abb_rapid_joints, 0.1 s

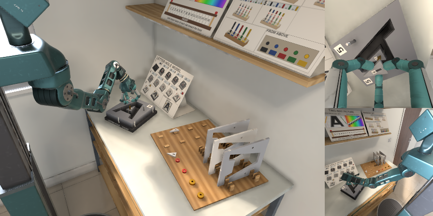R joints -50 46 70 -42 -103 -111, 484 360 956, 4 2 -100, -83 56 -2, 24, tips 0 -21 136, 17 10 136, -18 10 136. Torso joints 684. Base. Camera 55 -792 1713, 42 72 -55, 87 -50 1
MoveAbsJ [-49.5,45.5,69.8,-41.9,-103.2,-110.5], vmax, fine, tool0;
g_MoveTo 24.4;
Set_thumb [0.0,-21.1,135.7];
Set_index [16.9,9.8,135.9];
Set_middle [-18.0,10.4,135.8];
Set_torso [684.3];
Set_base [0.0,0.0,0.0];

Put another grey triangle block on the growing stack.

MoveAbsJ [-49.1,44.3,69.3,-40.6,-101.8,-108.6], vmax, fine, tool0;
g_MoveTo 9.8;
Set_thumb [0.0,-13.0,130.0];
Set_index [8.9,2.8,130.0];
Set_middle [-9.0,0.4,127.9];
Set_base [0.1,0.0,0.0];
